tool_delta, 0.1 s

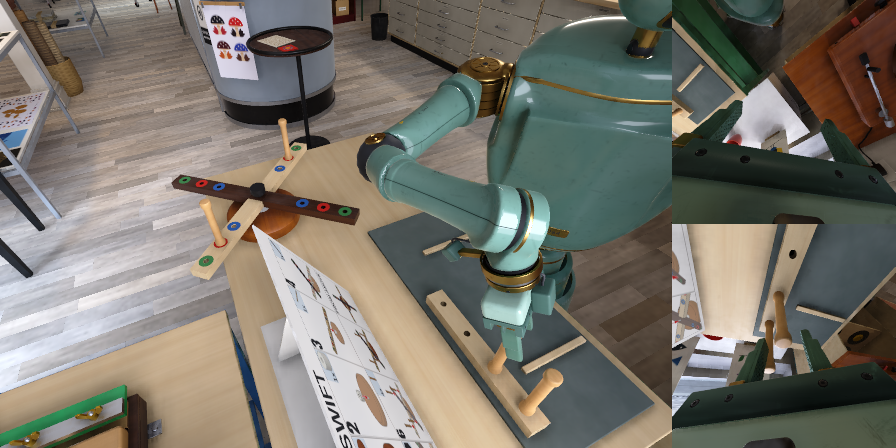R 240 481 259, 29 94 -19, 56 -1 83, 46. L 659 347 216, 0 100 0, 90 0 -45, 110. Base. Camera 625, -4 69 73, 100 5 0

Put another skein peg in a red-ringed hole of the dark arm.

R507501516500500500500 L500500500 B500500500
